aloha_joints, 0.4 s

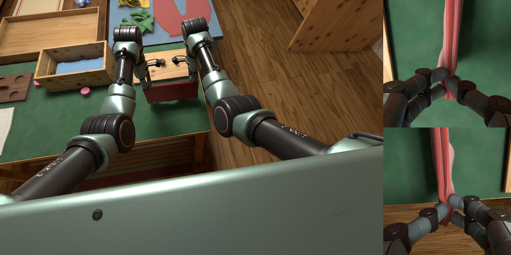R joints 43 -15 53 -12 -97 10, 620 -109 145, 0 0 -100, 100 -1 0, 0, tips 0 -8 146, 12 8 147, -12 9 147. L joints 42 -14 54 -10 -97 8, 620 96 145, 1 0 -100, -100 1 -1, 0, tips 0 8 145, 12 -7 146, -12 -8 146. Torso joints 807. Base. Camera 115 -28 767, 41 -5 -91, -15 -99 -1
[0.741, -0.242, 0.945, -0.166, -1.687, 0.137, 0.00, 0.000, 0.008, 0.145, 0.012, -0.007, 0.146, -0.012, -0.008, 0.146, 0.755, -0.269, 0.922, -0.205, -1.687, 0.168, 0.00, 0.000, -0.008, 0.146, 0.012, 0.008, 0.147, -0.012, 0.009, 0.147, 0.807, 0.000, 0.000, 0.000]

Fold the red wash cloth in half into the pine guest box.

[0.797, -0.246, 0.988, -0.168, -1.761, 0.132, 0.00, 0.000, -0.013, 0.133, 0.012, 0.007, 0.139, -0.012, 0.010, 0.138, 0.814, -0.273, 0.958, -0.205, -1.755, 0.161, 0.00, 0.000, 0.016, 0.133, 0.012, -0.011, 0.138, -0.012, -0.009, 0.138, 0.807, 0.000, 0.000, 0.000]
